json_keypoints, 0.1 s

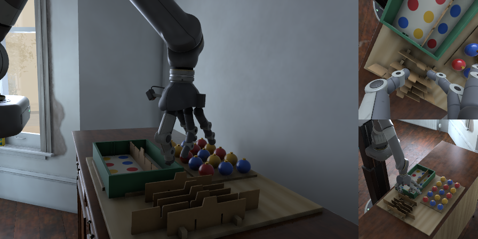R 522 -242 1084, 0 1 -100, 85 53 0, 42, tips 0 -33 176, 30 124 158, 0 32 178, -30 124 157. Base. Camera 261 -821 1277, 40 90 -17, 91 -40 5
{"arm": {"points": [521.9, -242.3, 1204.0, 495.2, -258.0, 1084.0, 548.1, -225.3, 1084.1], "thumb": [0.0, -33.4, 176.1], "index": [30.3, 123.8, 157.9], "middle": [0.0, 32.0, 177.9], "ring": [-30.3, 124.4, 156.9]}, "base": [0.0, 0.0, 0.000]}

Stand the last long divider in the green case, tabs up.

{"arm": {"points": [526.0, -275.8, 1202.9, 497.6, -288.0, 1082.8, 555.3, -263.8, 1083.0], "thumb": [0.0, -33.3, 176.1], "index": [30.3, 124.8, 157.2], "middle": [0.0, 32.4, 178.0], "ring": [-30.3, 123.7, 157.7]}, "base": [0.2, 0.0, 0.000]}
